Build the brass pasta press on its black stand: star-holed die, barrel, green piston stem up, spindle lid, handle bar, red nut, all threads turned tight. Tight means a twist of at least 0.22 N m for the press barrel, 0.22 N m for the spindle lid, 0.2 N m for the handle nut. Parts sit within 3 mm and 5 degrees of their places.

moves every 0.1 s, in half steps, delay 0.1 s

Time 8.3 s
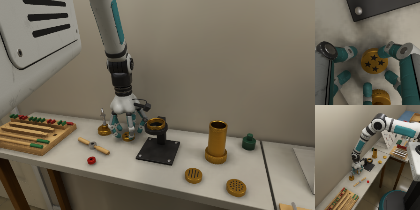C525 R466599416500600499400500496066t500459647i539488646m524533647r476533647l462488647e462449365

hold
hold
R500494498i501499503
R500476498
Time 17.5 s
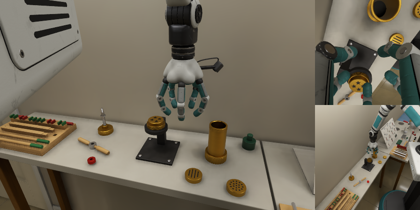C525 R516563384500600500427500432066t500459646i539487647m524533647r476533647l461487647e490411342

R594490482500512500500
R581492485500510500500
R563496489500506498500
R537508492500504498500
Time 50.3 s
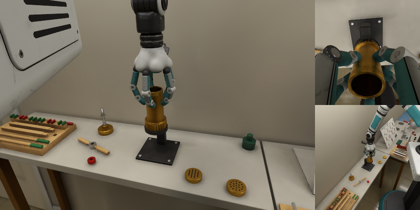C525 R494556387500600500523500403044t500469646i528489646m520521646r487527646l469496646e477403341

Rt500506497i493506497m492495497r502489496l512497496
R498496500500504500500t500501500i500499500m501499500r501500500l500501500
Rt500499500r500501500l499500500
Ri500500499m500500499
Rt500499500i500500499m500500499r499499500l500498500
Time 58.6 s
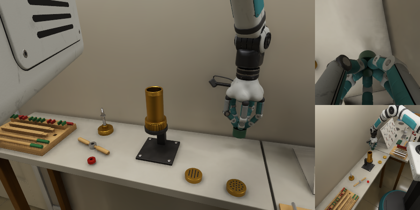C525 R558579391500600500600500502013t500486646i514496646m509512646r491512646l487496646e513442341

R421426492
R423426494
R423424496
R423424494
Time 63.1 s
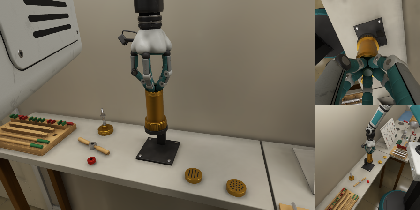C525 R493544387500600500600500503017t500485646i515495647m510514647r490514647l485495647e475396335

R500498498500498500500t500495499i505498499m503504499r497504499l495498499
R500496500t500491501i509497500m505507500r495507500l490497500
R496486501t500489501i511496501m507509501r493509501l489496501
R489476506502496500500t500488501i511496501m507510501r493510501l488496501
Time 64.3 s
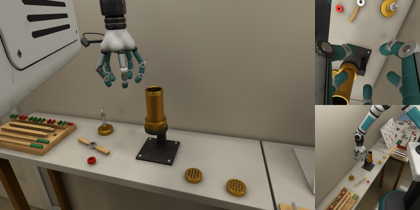C525 R467547407500600499580500561076t500454646i544486646m527537646r473537646l457486646e461402344

R428554548502454502500
R429552550500456500500
R431552550500458500500
R436550546502462502500
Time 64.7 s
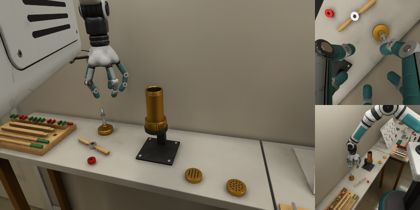C525 R451559418501600499554500584076t500454646i544485646m527537646r473537646l456486646e453415354

R456544532502474502500
R479536517502486502500
R495520505
R500504500
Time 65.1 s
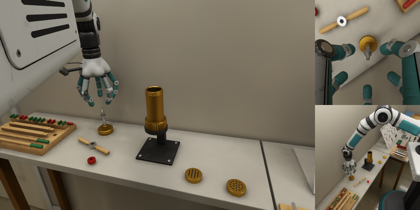C525 R442569425500600500538500592076t500454646i544485646m527537646r473537646l456486646e447427359

R502496498500500500500
hold
hold
R502514500
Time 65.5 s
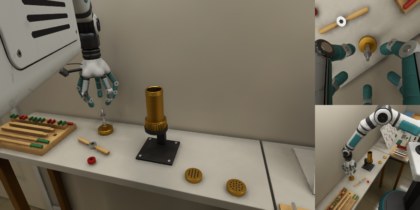C525 R442569425500600500538500592076t500454646i544485646m527537646r473537646l456486646e447427360

R502532500
R503552497
R503568497
R502580500
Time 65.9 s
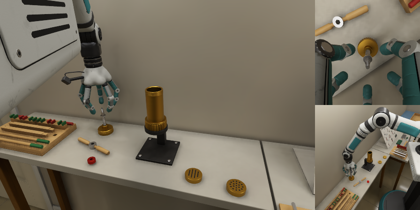C525 R442578425500600499538500592076t500454646i544485646m527537646r473537646l456486646e447433362

R502582500
R502572498
R502558498
R502542498
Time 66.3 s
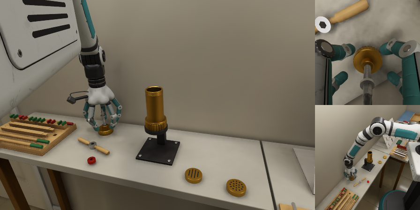C525 R442595425500600499538501592076t500454646i544485646m527537646r473537646l456486646e447448365

R502528498
R502512498
hold
R502498498
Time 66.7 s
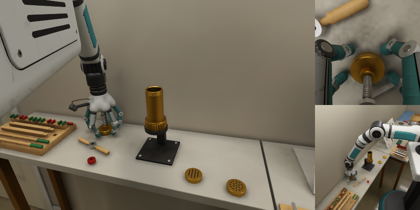C525 R442601425500600500538500592076t500454646i544485646m527537646r473537646l456486646e447454366

hold
Rt500501500i499501500m499499500r501499500l501500500
Rt500505500i496502500m497496500r503496500l505501500
Rt500508500i492503500m495493500r505494500l508502500
Rt500510500i490503500m494491500r506492500l510503500
Rm496494500l507502500
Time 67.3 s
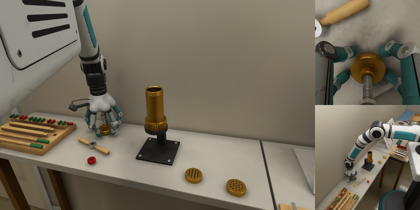C525 R442601425500600500538500592064t500460646i539488646m523533646r476533646l462487646e447454366

Rt500504499i495501499m497495499r503495499l505502499
Rt500507497i490503496m493491496r506491496l510504496
Rt500512495i484505493m489485492r510486493l517506493
R502494498
R505478497500494500500l515505494
R511458494500486500500m490486494
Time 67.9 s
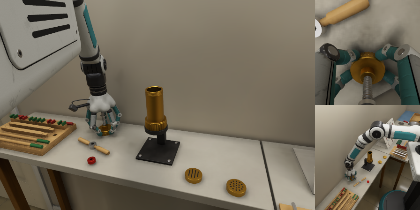C525 R442601425500600500538500592053t500466646i533489645m520528646r480528645l468489646e447454366

R527434482500466502500i486506495
R544416468500444502500m491486494
R554408464500434500500
R553408462500430500500
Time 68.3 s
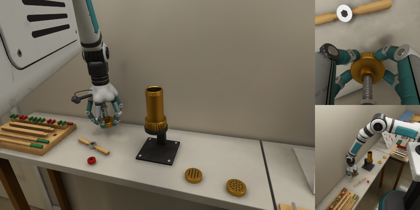C525 R448588421500600500513500599053t500466646i533489645m520528646r480528645l468489646e450440364

R553408462500430500500
R553406462500430498500
R555408462498430498500
R555408462498430500500
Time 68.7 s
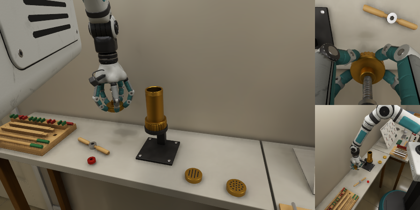C525 R459568413500600501461499592053t500466646i533489646m520528646r480528645l468489646e457420356

R557410461498432500500
R559414459500432498500
R562420454500430498500
R567430449498428500500
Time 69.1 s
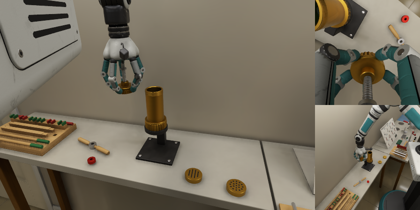C525 R472549404500600501419500559053t500466646i533489646m520528646r480528645l468489646e463403345

R574450443498432500500
R577472441500438500500
R562488448500452500500r510489495l515504494
R543496462500468498500
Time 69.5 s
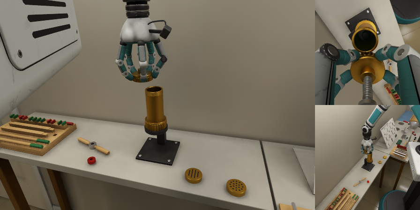C525 R488538392499600500401499512053t500466646i533489646m520528646r480528645l468489646e470394333

R521496481500484498500
hold
hold
R500498498
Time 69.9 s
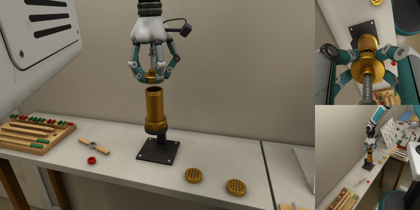C525 R494538387500600500400500497053t500466646i533489646m521528646r480528645l468489646e473392331

hold
hold
R500508498
R500522498
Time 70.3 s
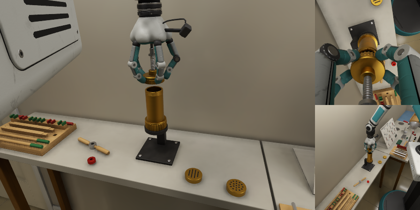C525 R494538387500600500400500497053t500466646i533489646m521528646r480528645l468489646e473392331

R500526500
R502520500
R501516496
R499512496
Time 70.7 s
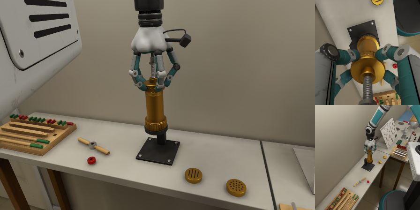C525 R494544388500600500400500497053t500466646i533489646m521528646r480528645l468489646e474396334

R500506498
hold
hold
R502498498500542500500i485507494m491485493
R502498498500586500500
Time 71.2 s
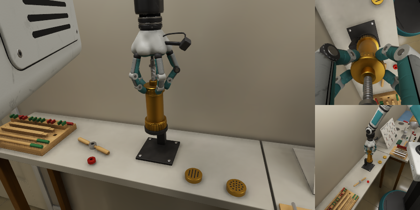C525 R494545387500600500400500497053t500466645i533489646m521528646r480528645l468489645e475397336

R500498498500600500500
R500498498500600500500
R500498498500600500500
R500498498500602500500
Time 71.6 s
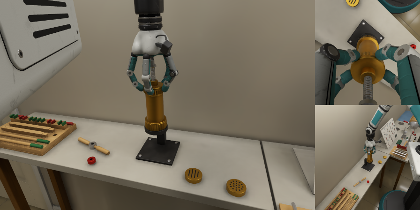C525 R494545387500600500422500563053t500466645i533489646m521528646r481528645l468489645e475397336

R500498498500602500500
R500498498500600500500
R500498500500600500500
R500498500500602500500r508488494
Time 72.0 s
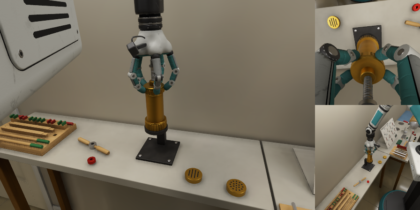C525 R494545387500600500479500598053t500466646i533489646m521528646r481528645l468489645e475397336

R500498500502602500500
R500498500502602500500
R500498500500602500500
R500498500500600500500
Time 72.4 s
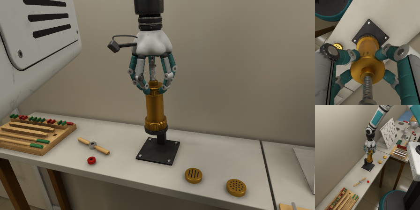C525 R494545387500600500561500579053t500466646i533489646m521528646r480528645l468489645e475397336

R500498500502600500500
R502498500502602500500
R502498500500602500500
R500498500500600500500
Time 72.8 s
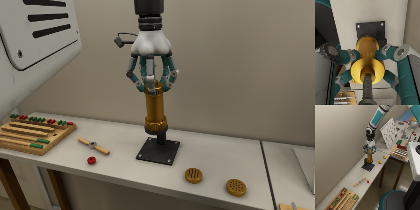C525 R494545387500600500597500523053t500466646i533489646m521528646r480528645l468489645e475397336

R502498500502600500500
R502498500502602498500
R502498500500602498500
R502498500500602500500
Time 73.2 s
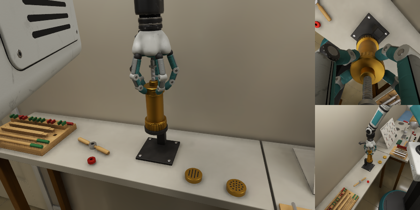C525 R493546387500600500580500440053t500466646i533489646m521528646r480528645l468489645e475397336

R502496500500602500500
R502496500500600500500
R502498500502598500500
R502498500502566498500
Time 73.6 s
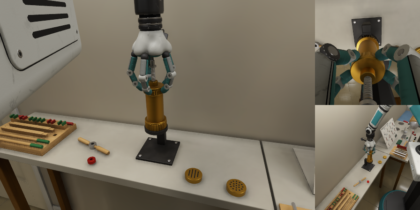C525 R493546387500600500516500401053t500466645i533489646m521528646r480528645l468489645e475397336

R502496500500526500500
Ri486508494r510488495
hold
R502498498t500509497i488507495m492487495r508490496l513503496
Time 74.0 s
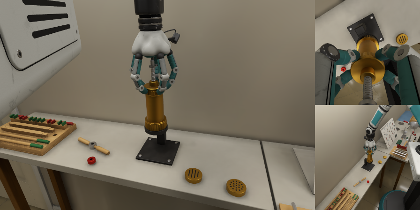C525 R494546387500600500485500401053t500466645i533489646m521528646r480528645l468489645e475397336

Rt500504499i495503498m497494498r503496498l505501498
R502498498500496500500t500499500i500499500m500499500r500500499l499500500
R502500498500492500500m501500500r500501500
R502500498500486500500t500499500i501500500m501500500
R502498498500458500500t500499500i501500500m501500500r500501500l499500500
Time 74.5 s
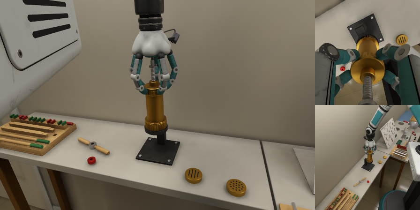C525 R494546387500600500488500401056t500464646i534489646m521530646r478529646l466489646e475397336

R500498498500426500500t500498500i502499500m501501500r499501500l498499500
R500498498500408500500t500494500i505498500m503504500r497504500l494498500
R502498498500400500500i505498500m503505500r497505500l494498500
R502498498500398500500t500495500m503504500
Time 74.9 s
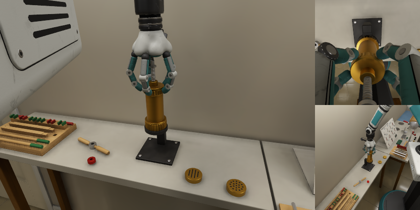C525 R494546387500600500528500404059t500463646i536488646m522530646r478530646l464488646e475397336

R500498498500396500500t500498501i503499501r499502501
R500498498500396500500t500499501
R500498498500396500500
R500498498500396500500
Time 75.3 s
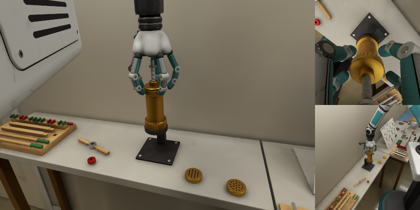C525 R494545387500600500592500461070t500457647i541487647m525535646r475535647l459486646e475397336

R500498498500396502500
R502498498500396502500
R502498498500398500500
R500498498500398500500
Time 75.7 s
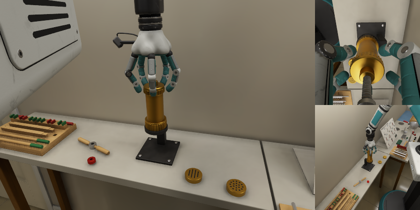C525 R494545387500600500592500539070t500457647i541486647m525535646r475535647l459486646e475397336

R500498498500396500500
R500498498500396500500
R500498498500396500500
R500498498500396500500
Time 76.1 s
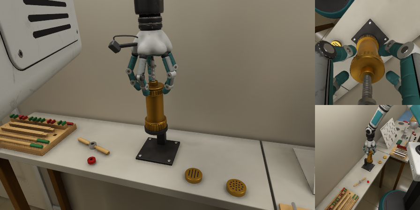C525 R494545387500600500537500593070t500457647i541486647m525535646r475535647l459486646e475397336

R502498498500396500500
R502498498500396500500
R500498498500398500500
R500498498500398500500
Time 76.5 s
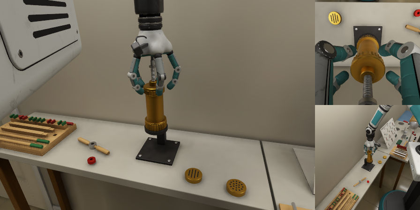C525 R494545387500600500459500591070t500457647i541486647m525535646r475535647l459486646e475397336

R499498496500396500500
R501498496500396500500
R502498498500396500500
R500498498500396500500
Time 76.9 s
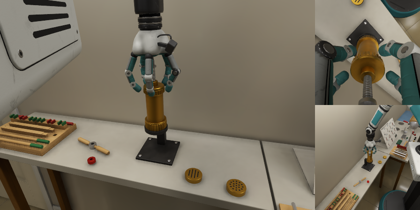C525 R494545387500600500406500535070t500457647i541486647m525535646r475535647l459486646e475397335

R500500498500396500500
R500498498500396500500
R500498498500396500500
R500498498500396500500
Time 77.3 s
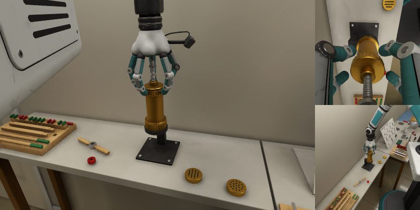C525 R494545387500600500410500457070t500457647i541486647m525535646r475535647l459486646e475397335

R500498498500422500500
R502498498500464500500
hold
hold
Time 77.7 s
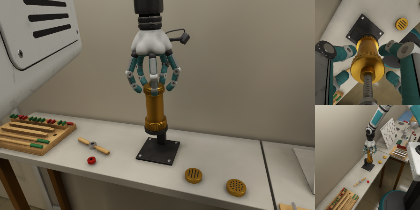C525 R494545387500600500446500416070t500457647i541486647m525535646r475535647l459486646e475397335

hold
Rt500504500i496501500m498498501r502497500l502501501
Rt500507500i493502500m496495501r504494500l506502501
Ri490503500m494492500l509503500
Rt500506500i495502500m496495500r503495500l505502500
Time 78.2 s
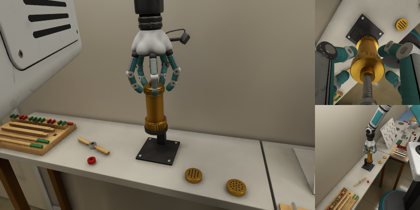C525 R494545387500600500446500416065t500461647i538487647m524533647r477533647l461487647e475397335

Rt500505500i495502500m497495500r503495500l505502500
Rt500503499i496502499m497496499r503496499l504502499
Rt500507497i488504496m493490495r507491496l511504496
Rt500512495i482506492m489484492r511485492l517506493
R500498498500522500500t500513495i481506492m489484492r511485492l518506492
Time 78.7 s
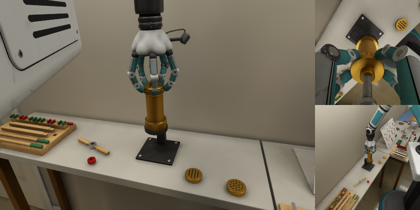C525 R494545387500600500446500416054t500465647i533489647m520528647r479529647l466489647e475397335

R500498498500564500500
R500498498500594500500i482506492
R500498498502604500500m488485492r510485493l517505493
R500498498502604500500
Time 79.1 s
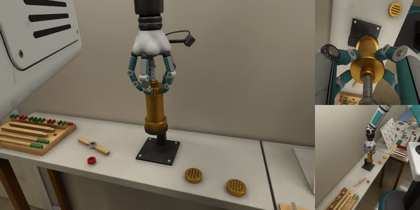C525 R494545387500600500411500454053t500466646i532489647m521528647r480528646l467489646e475397336

R500498498500604500500
R500498500500604500500
R500498500500604500500
R502498498500604500500
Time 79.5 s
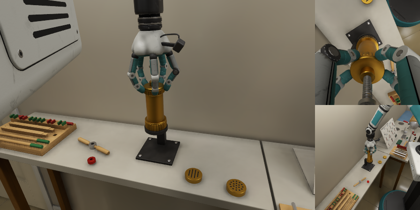C525 R494545387500600500405500531053t500465646i532489647m520528646r480528646l467489646e475397336

R502498498502604500500
R502498500502604500500
R502498500500604500500
R502498500500604500500
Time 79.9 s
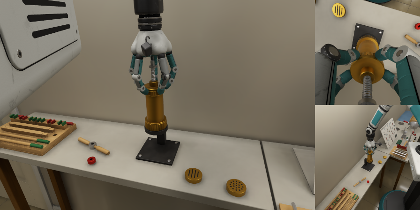C525 R493545387500600500456500590053t500466646i533490647m520528646r480528646l467489646e475397336

R502498498500604500500
R502498498502604500500
R502498498502604500500
R502498498500604500500
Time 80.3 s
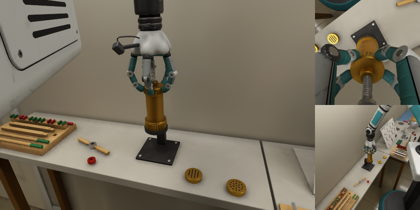C525 R493545387500600500524500597053t500465646i533489647m520528646r480528646l467489646e475397336

R502498498500604500500
R502498498500604500500
R502498498500604500500
R502498498500604500500
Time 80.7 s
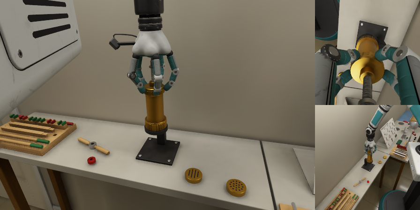C525 R493546387500600500591500542053t500465646i532489647m520528646r480528646l467489646e475397336

R502498498500604500500t500513495i481505492l517504493
R502498498500604500500
R502498498500604500500
R502498498500604500500
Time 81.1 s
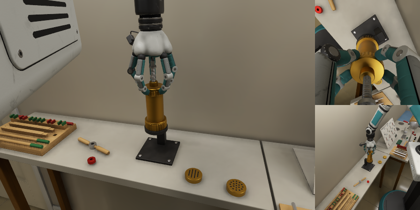C525 R494546387500600500593500464053t500465646i532489647m520528646r480528646l467489646e475397336

R500498498500604500500
R500498498500604500500
R500498498500604500500
R500498498500604500500
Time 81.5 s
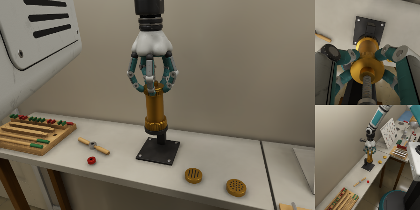C525 R494546387500600500539500408053t500465646i532489646m520528646r479528646l467489646e475397336

R500498498498594500500
R500498498498556500500
hold
hold
